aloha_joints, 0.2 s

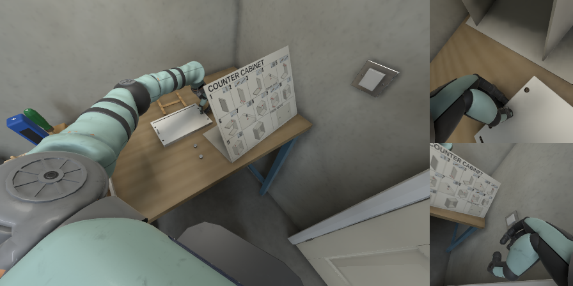R joints 140 87 -116 116 125 -63 44, 441 -222 382, 0 0 -100, 91 42 0, 9, tips 14 24 90, 15 55 91, 5 37 62. L joints 64 50 -66 43 112 -73 -5, 580 386 22, -34 18 -92, -82 43 38, 8, tips 12 -29 104, 17 -50 105, 4 -51 104. Torso joints 322. Base. Head 29 50. Camera 86 37 564, 52 31 -79, 48 -88 -3
[1.120, 0.865, -1.157, 0.750, 1.962, -1.279, -0.086, 0.10, 0.012, -0.029, 0.104, 0.017, -0.050, 0.105, 0.004, -0.051, 0.104, 2.435, 1.520, -2.016, 2.028, 2.181, -1.099, 0.765, 0.12, 0.014, 0.024, 0.090, 0.015, 0.055, 0.091, 0.005, 0.037, 0.062, 0.322, 0.000, 0.000, 0.000, 0.504, 0.872]

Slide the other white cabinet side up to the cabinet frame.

[1.120, 0.858, -1.159, 0.736, 1.963, -1.284, -0.090, 0.00, 0.017, -0.059, 0.088, 0.016, -0.026, 0.095, 0.004, -0.041, 0.100, 2.434, 1.517, -2.016, 2.025, 2.182, -1.099, 0.765, 0.11, 0.014, 0.024, 0.090, 0.015, 0.055, 0.091, 0.005, 0.037, 0.063, 0.322, 0.000, 0.000, -0.001, 0.506, 0.870]
